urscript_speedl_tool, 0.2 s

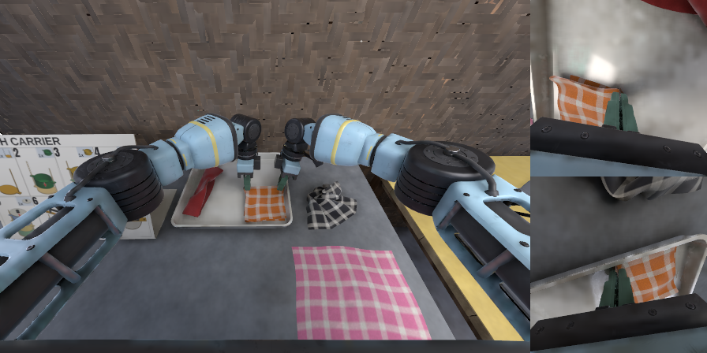R 54 468 409, -23 96 -17, 1 -17 -98, 3. L -62 468 409, -3 98 -18, -1 18 98, 2. Base. Head 0 46. Camera 1305, 0 72 70, 100 0 0

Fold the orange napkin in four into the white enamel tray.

speedl(in_tool([0.000, 0.000, 0.000, 0.00, 0.00, 0.00]), a=5) # right
rq_move(255) # right
speedl(in_tool([0.000, 0.000, 0.000, 0.00, 0.00, 0.00]), a=5) # left
rq_move(255) # left
set_base([0.000, 0.000, 0.00])
set_head([0.00, 0.00])
